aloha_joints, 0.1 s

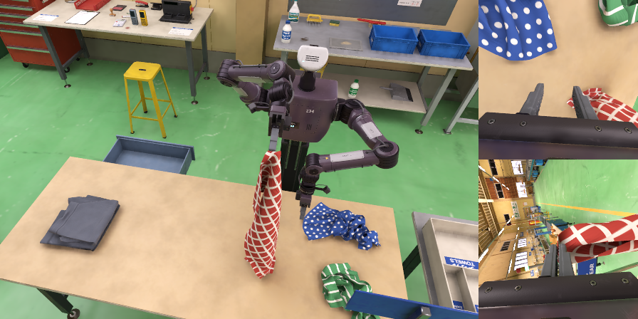R joints 144 21 -101 76 -67 -12 53, 661 -84 1539, 95 2 -30, -30 -1 -95, 3. L joints 94 28 -108 115 -72 -24 84, 453 78 952, 35 0 -94, 94 -2 35, 46. Torso joints 793. Base. Camera 1374 -40 2217, -68 -14 -72, -21 98 1
[1.640, 0.494, -1.892, 1.999, -1.255, -0.418, 1.463, 0.42, 2.513, 0.370, -1.765, 1.322, -1.176, -0.205, 0.930, 0.03, 0.793, 0.000, 0.000, 0.000]

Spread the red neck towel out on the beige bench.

[1.636, 0.414, -1.898, 1.972, -1.263, -0.416, 1.624, 0.42, 2.475, 0.327, -1.776, 1.277, -1.157, -0.209, 0.928, 0.05, 0.791, 0.000, 0.000, 0.000]
